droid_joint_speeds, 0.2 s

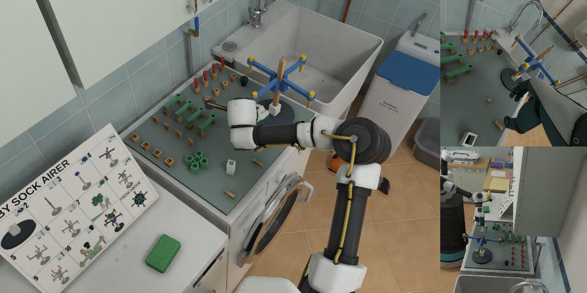R joints -12 131 107 81 -67 109, 492 -533 1018, -1 -5 -100, 27 -96 4, 42, tips 15 19 124, 24 76 126, 6 75 125, -10 40 66, -22 39 60. Torso joints 232. Base. Camera 83 115 1901, 39 -48 -79, -78 -63 0

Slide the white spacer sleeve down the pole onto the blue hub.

[-0.19, 0.23, 0.45, -0.14, 0.26, 0.57, 0.56, 0.000, 0.000, 0.000, 0.000, 0.000, 0.000, 0.000, 0.000, 0.000, 0.000, 0.000, 0.000, 0.000, 0.000, 0.000, 0.000, 0.000, 0.000, 0.00]
